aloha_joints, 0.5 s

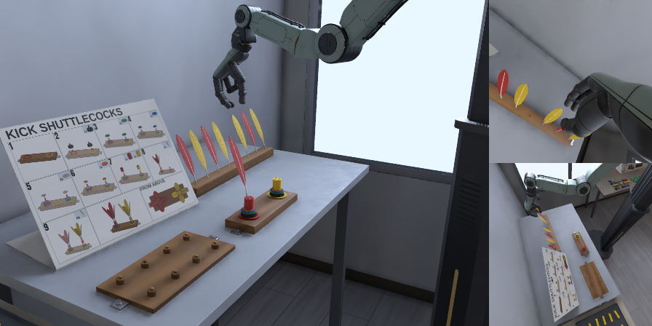R joints -13 37 69 5 -90 -16, 701 169 1047, -30 -17 -94, 82 46 -35, 28, tips 20 33 148, 31 79 150, 9 80 150, -13 49 80. Torso joints 832. Base. Camera -632 945 1344, 81 -49 -31, -52 -85 1
[-0.219, 0.651, 1.200, 0.088, -1.572, -0.281, 0.24, 0.020, 0.033, 0.148, 0.031, 0.079, 0.150, 0.009, 0.080, 0.150, -0.013, 0.049, 0.080, 0.832, 0.000, 0.000, 0.000]

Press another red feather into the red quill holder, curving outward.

[-0.153, 0.703, 0.968, 0.095, -1.420, -0.349, 0.24, 0.020, 0.033, 0.148, 0.031, 0.079, 0.150, 0.009, 0.080, 0.150, -0.013, 0.049, 0.080, 0.832, 0.000, 0.000, 0.000]
